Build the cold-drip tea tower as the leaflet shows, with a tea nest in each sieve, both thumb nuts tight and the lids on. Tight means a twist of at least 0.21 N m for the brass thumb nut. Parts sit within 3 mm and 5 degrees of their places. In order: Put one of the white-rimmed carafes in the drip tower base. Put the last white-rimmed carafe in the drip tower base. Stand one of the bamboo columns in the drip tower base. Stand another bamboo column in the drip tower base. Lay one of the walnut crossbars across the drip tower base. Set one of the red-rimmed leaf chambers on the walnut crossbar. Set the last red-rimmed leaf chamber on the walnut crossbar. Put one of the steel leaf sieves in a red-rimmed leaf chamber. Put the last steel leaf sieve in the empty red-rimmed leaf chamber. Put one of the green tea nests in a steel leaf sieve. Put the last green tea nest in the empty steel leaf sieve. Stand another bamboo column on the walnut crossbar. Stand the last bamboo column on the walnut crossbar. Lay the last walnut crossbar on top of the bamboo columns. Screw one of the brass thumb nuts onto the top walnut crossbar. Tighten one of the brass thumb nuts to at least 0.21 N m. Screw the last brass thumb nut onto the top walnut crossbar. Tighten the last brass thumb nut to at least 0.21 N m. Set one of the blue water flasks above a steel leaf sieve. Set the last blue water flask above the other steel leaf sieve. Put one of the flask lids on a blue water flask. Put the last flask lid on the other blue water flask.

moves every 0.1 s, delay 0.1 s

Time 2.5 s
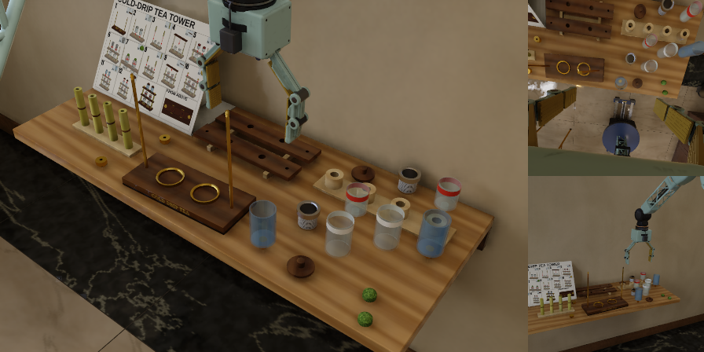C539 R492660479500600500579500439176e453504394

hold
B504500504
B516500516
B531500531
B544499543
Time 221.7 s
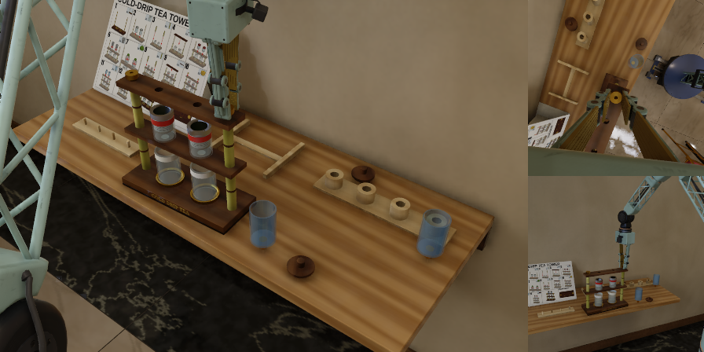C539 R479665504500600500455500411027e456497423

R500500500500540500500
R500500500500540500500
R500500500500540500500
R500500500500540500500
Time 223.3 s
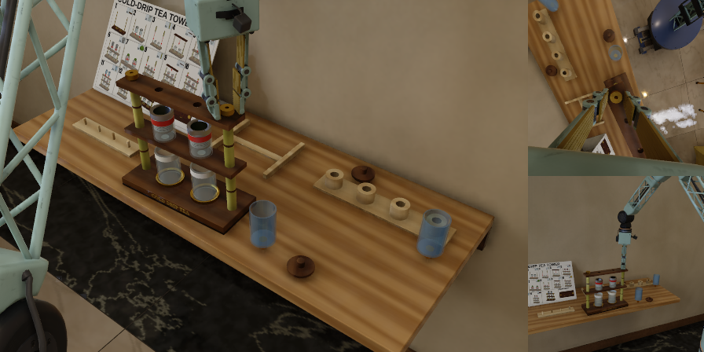C539 R479665504500600500416500445039e456497423

R500500500500459500500
R500500500500459500500
R500500500500460500500
R500500500500460500500
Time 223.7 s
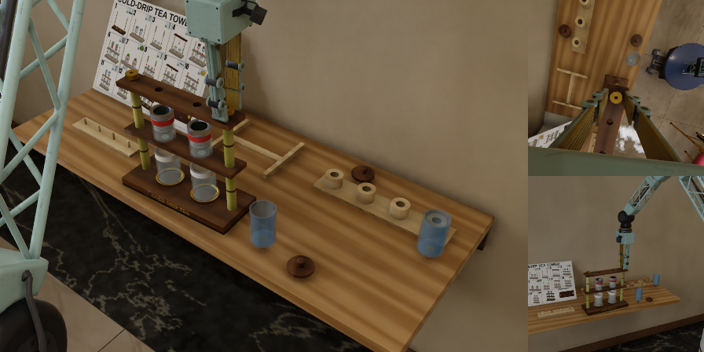C539 R479665504500600500457500410039e456497423

R500500500500460500500
R500500500500460500500
R500500500500460500500
R500500500500459500500
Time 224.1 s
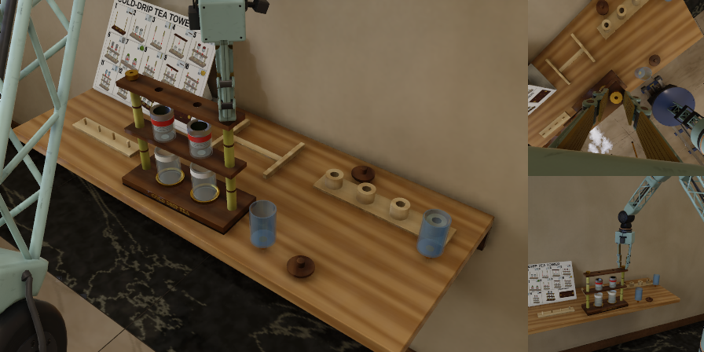C539 R479665504500600500516500401039e456497423

R500500500500459500500
R500500500499460500500
R500500500499460500500
R500500500500460500500
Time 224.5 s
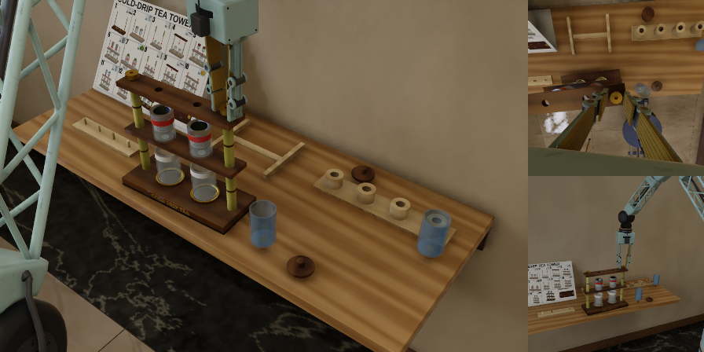C539 R479665504500600500576500435039e456497423

R500500500501460500500
R500500500500460500500
R500500500500460500500
R500500500500460500500
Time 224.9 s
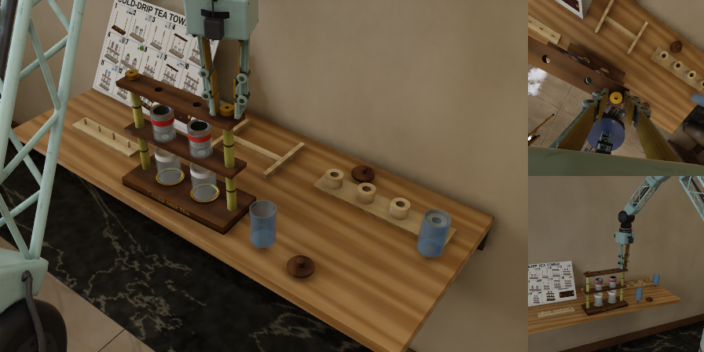C539 R479665504500600500600500490039e456497423

R500500500500459500500
R500500500500460500500
R500500500500460500500
R500500500500460500500
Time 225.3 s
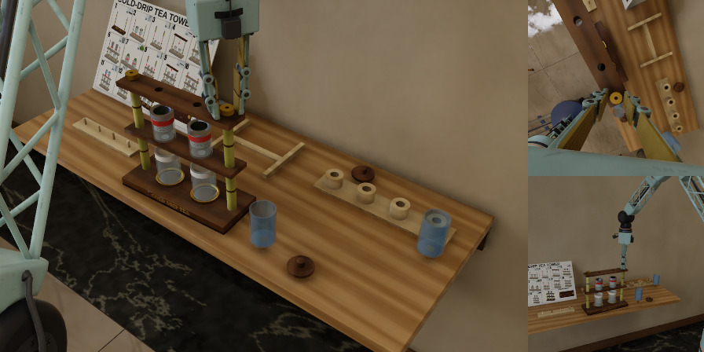C539 R479665504500600500590500543039e456497423

R500500500500459500500
R500500500500459500500
R500500500500460500500
R500500500500460500500
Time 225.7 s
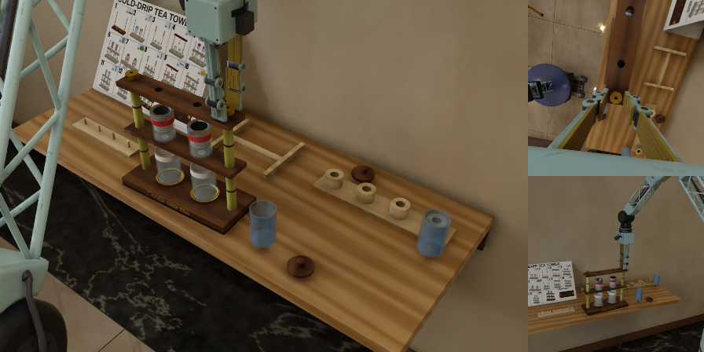C539 R479665504500600500542500591039e456497423

R500500500500460500500
R500500500501460500500
R500500501501460500500
R500500500500460500500
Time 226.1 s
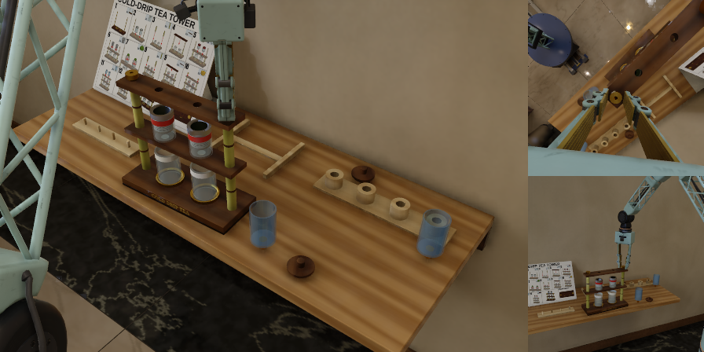C539 R479665504500600500482500598039e456497423

R500500500500460500500
R500500500500466500500
R500500499500481500500
R500500500
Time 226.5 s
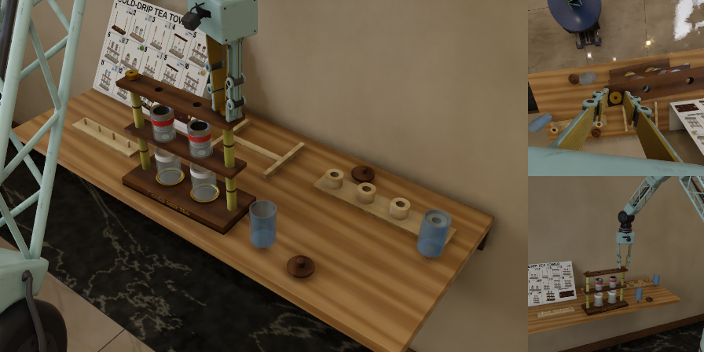C539 R479665504500600500437500578039e456497423

hold
R500500500500501500479
hold
hold
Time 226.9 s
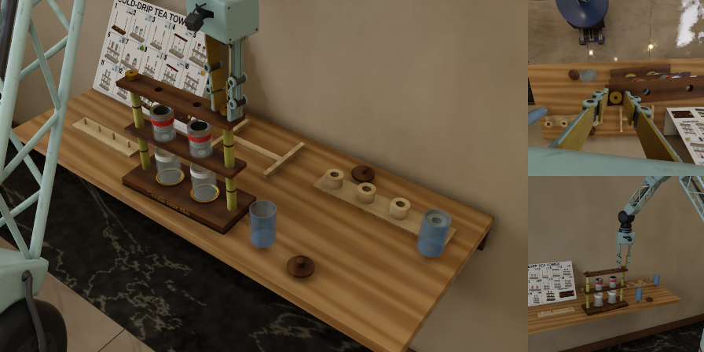C539 R479665504500600500433500575039e456497423

hold
hold
hold
hold
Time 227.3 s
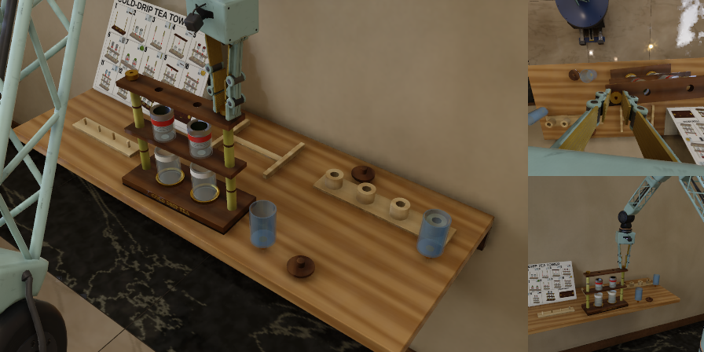C539 R479665504500600500434500575028e456497423

hold
R500500501500517500500
R500500501500534500500
R500500501500541500500
R500500500500541500500
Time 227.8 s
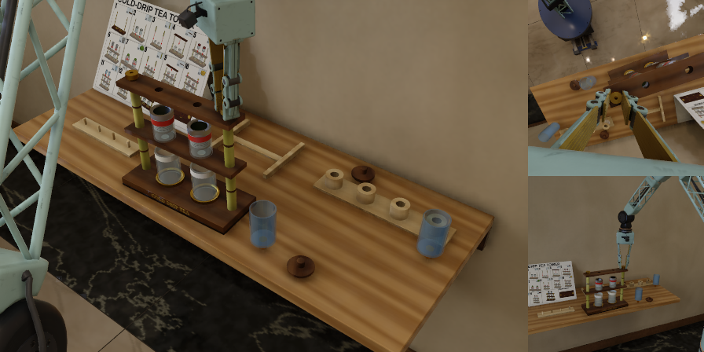C539 R479665504500600500468500595028e456497423

R500500500500541500500
R500500500500541500500
R500500501500540500500
R500500500500540500500
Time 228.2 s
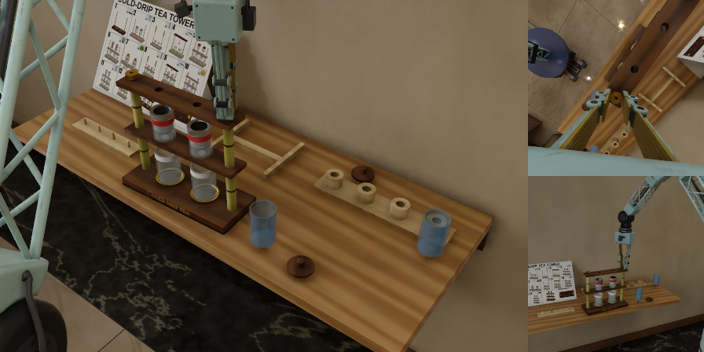C539 R479665504500600500529500596028e456497423

R500500500500540500500
R500500500500541500500
R500500500500541500500
R500500500500540500500
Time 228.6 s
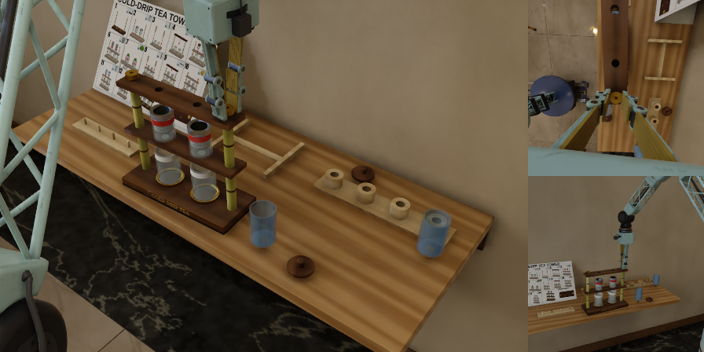C539 R479665504500600500579500561028e456497423

R500500500500540500500
R500500500500541500500
R500500500500541500500
R500500500500540500500
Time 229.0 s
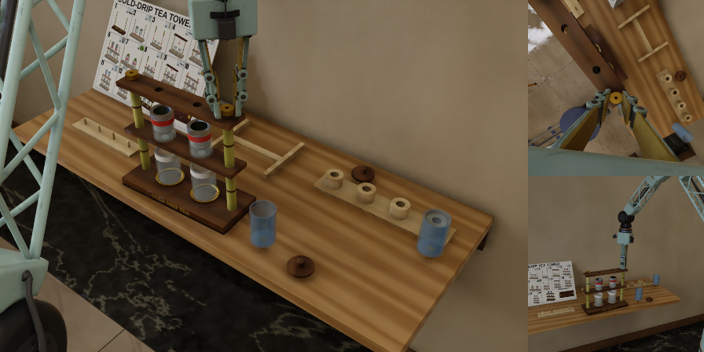C539 R479665504500600500600500504028e456497423

R500500500500540500500
R500500500500540500500
R500500500500540500500
R500500500500541500500
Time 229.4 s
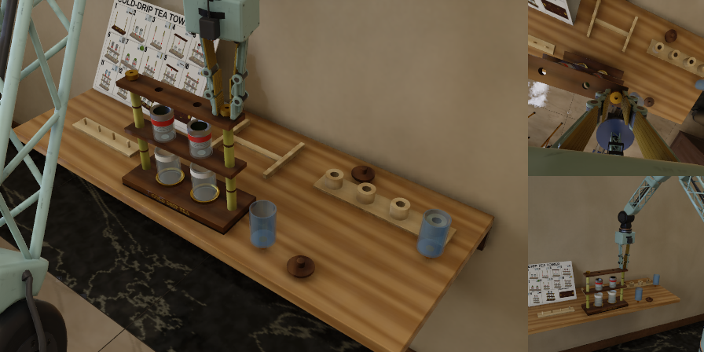C539 R479665504500600500584500446028e456497423

R500500500500541500500
R500500500500540500500
R500500500500540500500
R500500500500540500500
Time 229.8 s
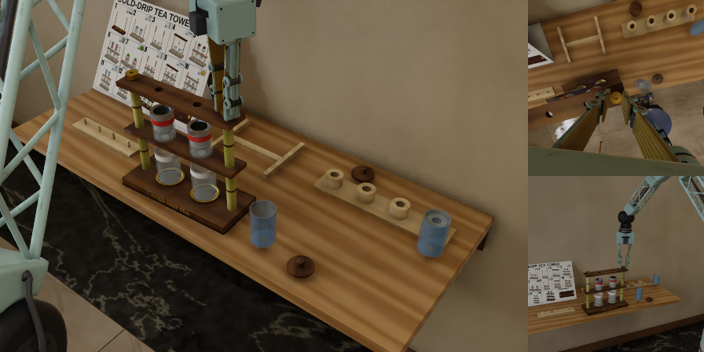C539 R479665504500600500544500410028e456497423

R500500500500541500500
R500500500500541500500
R500500500500540500500
R500500500500540500500
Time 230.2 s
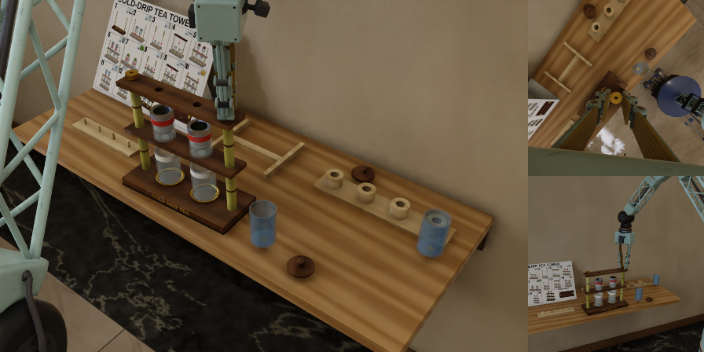C539 R479665504500600500477500403028e456497423

R500500500500541500500
R500500500500540500500
R500500501500540500500
R500500501500540500500
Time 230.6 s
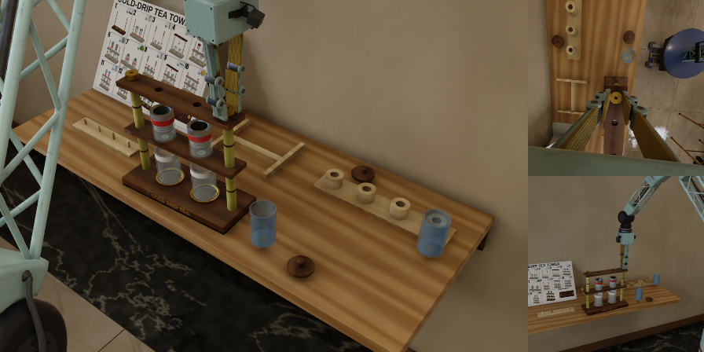C539 R479665504500600500425500434028e456497423

R500500501501541500500
R500500500501541500500
R500500501500540500500
R500500501500534500515
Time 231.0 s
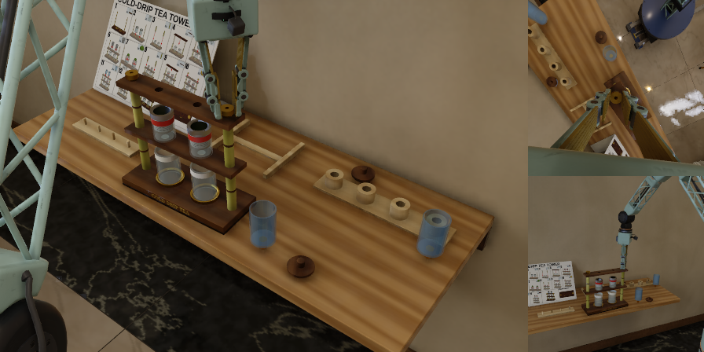C539 R479665504500600500402500482028e456497423

R500500501500518500511
R500500500500505500500
hold
hold
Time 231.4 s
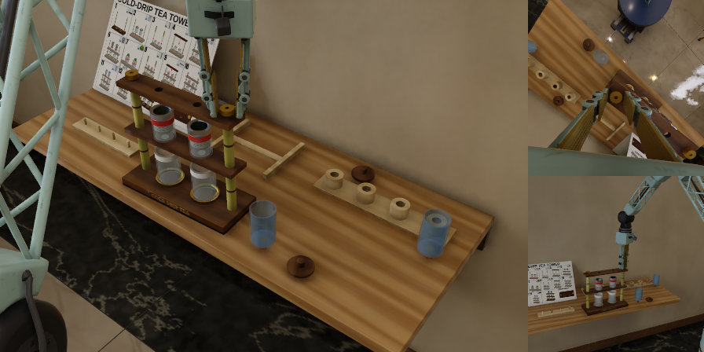C539 R479665504500600500400500506039e456498423

hold
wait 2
R500500500500483500500
R500500500500466500500
R500500500500459500500
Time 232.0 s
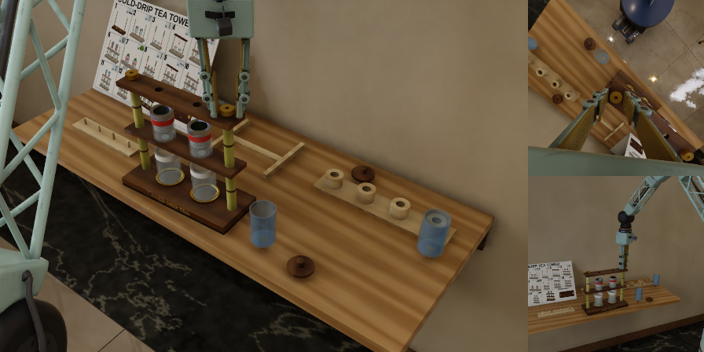C539 R479665504500600500400500496039e456497423

R500500500500459500500
R500500500500459500500
R500500500500459500500
R500500500500460500500
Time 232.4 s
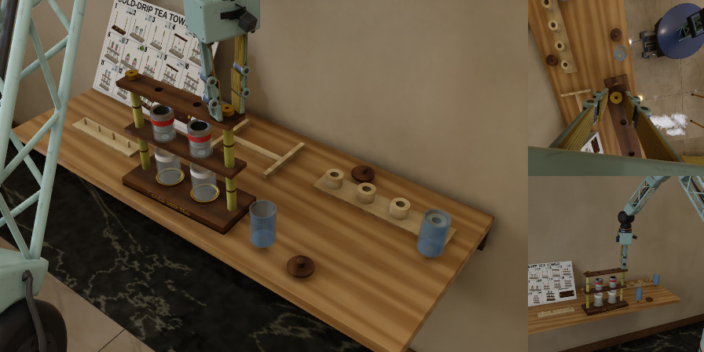C539 R479665504500600500421500439039e456497423

R500500500500460500500
R500500500500460500500
R500500500500460500500
R500500500500460500500
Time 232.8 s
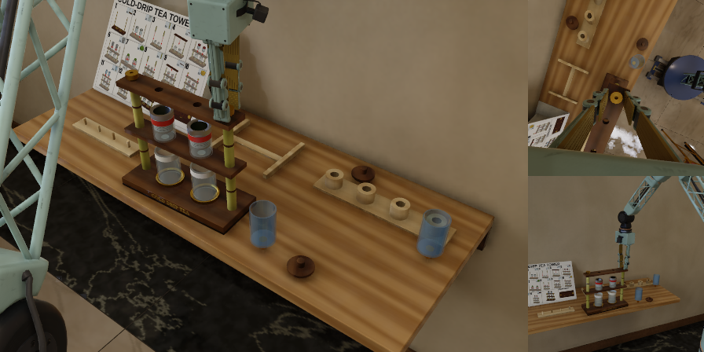C539 R479665504500600500478500402039e456497423

R500500499500460500500
R500500499500460500500
R500499500500459500500
R500500500500459500500
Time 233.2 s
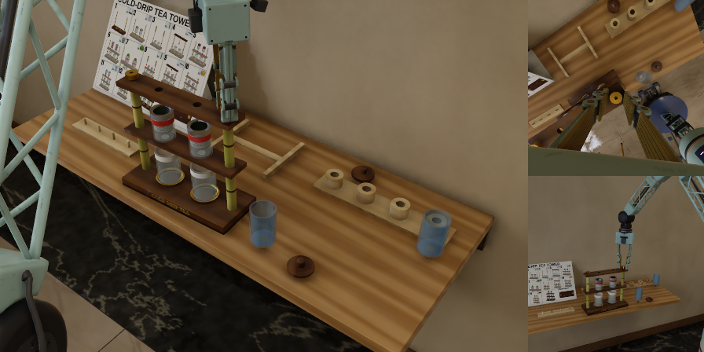C539 R479665504500600500531500405039e456497423

R500500500500460500500
R500500500500460500500
R500500500500460500500
R500500500500460500500
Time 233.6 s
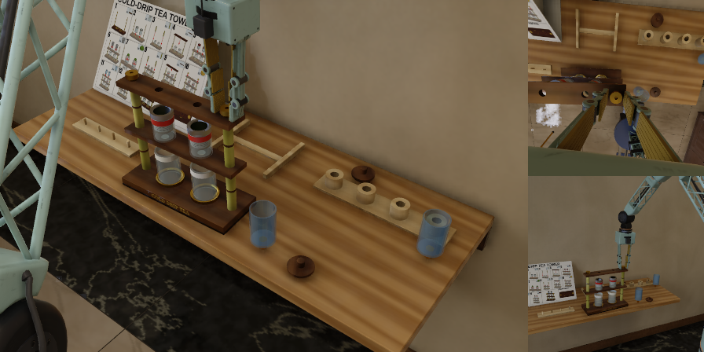C539 R479665504500600500585500447039e456497423

R500500500500460500500
R500500500500459499500
R500500500500460499500
R499500500500460500500
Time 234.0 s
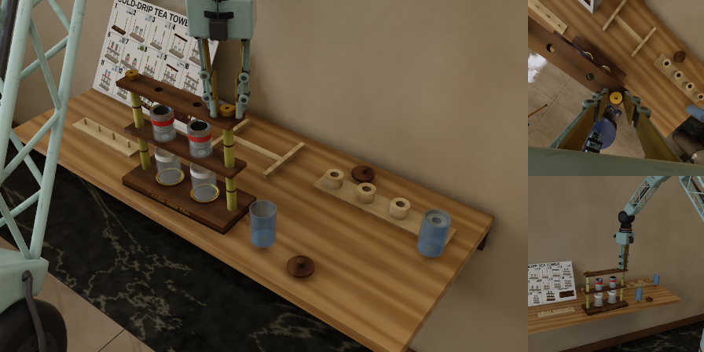C539 R479665504500600500600500498039e456497423

R500500500500460500500
R500500500500460500500
R500500500500459500500
R500500500500459500500
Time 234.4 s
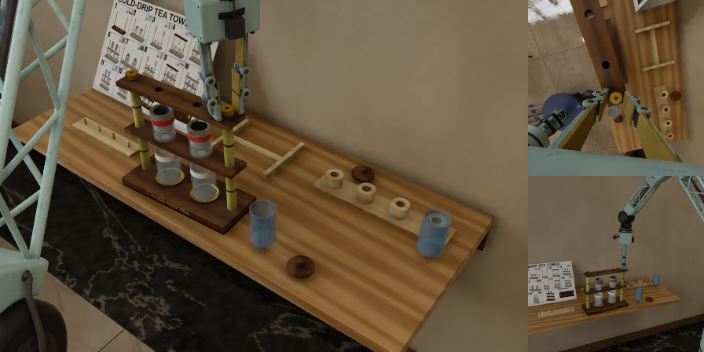C539 R479665504500600500583500556039e456497423

R500500500500460500500
R500500500500460500500
R500500500500460500500
R500500500500460500500
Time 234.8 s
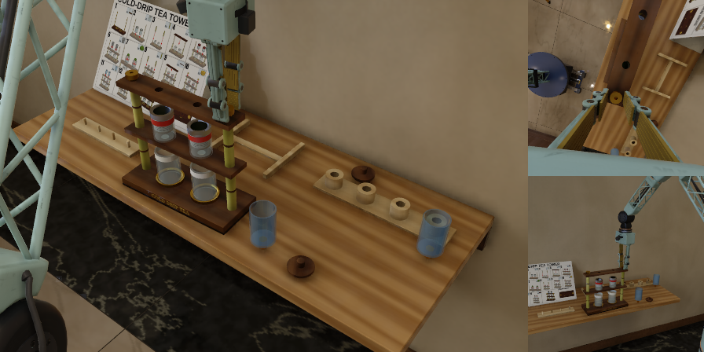C539 R479665504500600500528500596039e456497423

R500500500500460500500
R500500500500460500500
R500500500500459500500
R500500500500459500500
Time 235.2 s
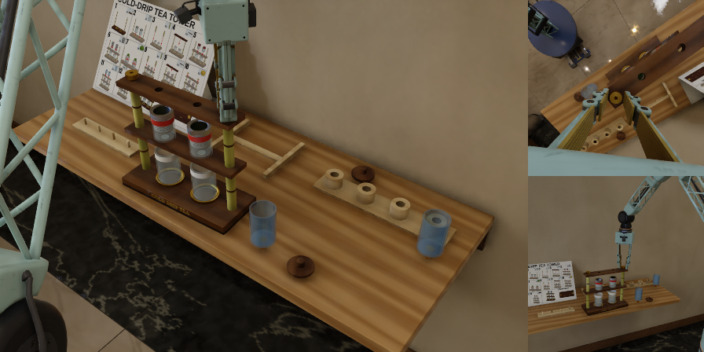C539 R479665504500600500475500597039e456497423

R500500500500466500500
R500500500500482500500
hold
hold
